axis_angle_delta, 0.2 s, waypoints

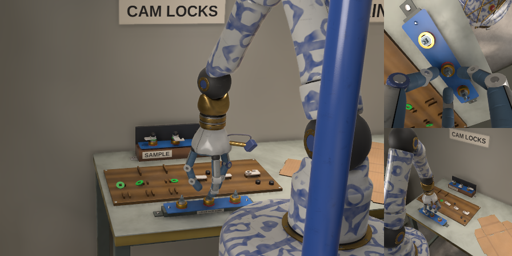R 412 2 52, 0 0 -100, -16 99 0, 33, tips 0 -24 147, 21 12 146, -22 13 146. Base. Camera -553 733 621, 77 -54 -33, -56 -83 3

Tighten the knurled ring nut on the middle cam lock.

position: 0.0 0.0 -1.2; rotation: 0.00 0.00 1.00 29.5; gripper: 3.4; thumb: 0.0 0.0 0.0; index: 0.0 0.0 0.0; middle: 0.0 0.0 0.0
base: 0.0 0.0 0.0
